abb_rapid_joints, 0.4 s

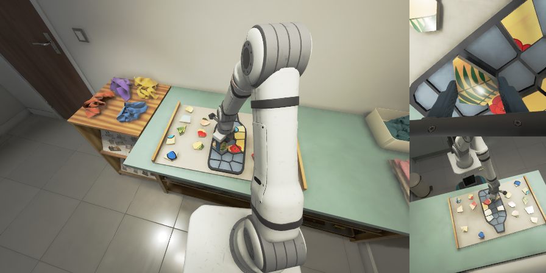R joints -14 33 122 0 25 -37, 486 109 58, 0 0 -100, 78 -62 0, 56. Torso joints 514. Base. Camera -1 157 739, 62 5 -79, 9 -100 0
MoveAbsJ [-14.2,32.7,122.2,0.2,24.9,-37.3], vmax, fine, tool0;
g_MoveTo 56.1;
Set_torso [514.4];
Set_base [0.0,0.0,0.0];

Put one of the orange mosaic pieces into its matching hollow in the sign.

MoveAbsJ [-14.2,33.6,122.1,0.3,24.2,-37.3], vmax, fine, tool0;
g_MoveTo 39.6;
